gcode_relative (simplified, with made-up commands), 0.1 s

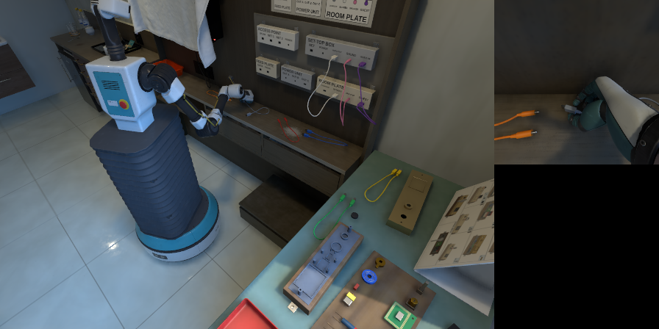R 581 -352 755, 40 40 -82, 70 -72 -1, 8, tips 15 30 124, 15 63 126, 6 43 75, -10 40 66, -22 39 60. Base. Camera -903 -874 1643, 69 25 -68, 28 -96 -7

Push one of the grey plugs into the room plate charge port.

G91 G1 X0.0 Y0.0 Z0.0 A0.0 B0.0 C0.0 S2.8
